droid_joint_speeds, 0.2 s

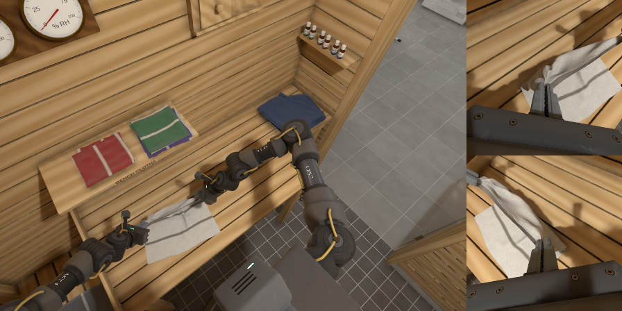R joints 85 42 -112 112 -30 -25 -79, 553 -159 133, 43 43 -79, 70 -71 0, 2. L joints 91 27 -121 99 -23 -12 -80, 593 80 132, 35 -50 -80, -82 -58 0, 3. Torso joints 805. Base. Camera 122 47 1189, 39 -37 -85, -66 -75 2

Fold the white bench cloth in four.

[-0.12, -0.06, -0.03, 0.24, -0.06, -0.46, 0.29, 1.00, -0.10, 0.06, -0.05, 0.06, 0.12, 0.01, -0.24, 1.00, 0.000, 0.000, 0.000, 0.00]
